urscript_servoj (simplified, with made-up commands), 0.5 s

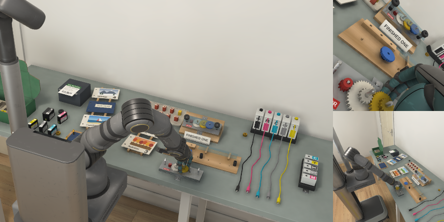R joints 100 38 49 127 22 1 -73, 353 -267 28, 0 0 -100, 97 -23 0, 30, tips 13 17 104, 20 59 105, 5 60 105. Torso joints 534. Base. Camera -894 -551 1166, 79 24 -56, 33 -94 7
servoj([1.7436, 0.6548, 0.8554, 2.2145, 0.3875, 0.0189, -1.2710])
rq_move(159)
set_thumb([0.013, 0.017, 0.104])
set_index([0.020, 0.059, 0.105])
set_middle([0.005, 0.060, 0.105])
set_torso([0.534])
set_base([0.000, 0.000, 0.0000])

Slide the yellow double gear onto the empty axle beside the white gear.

rq_move(133)
set_thumb([0.013, 0.011, 0.105])
set_index([0.020, 0.066, 0.106])
set_middle([0.005, 0.066, 0.106])
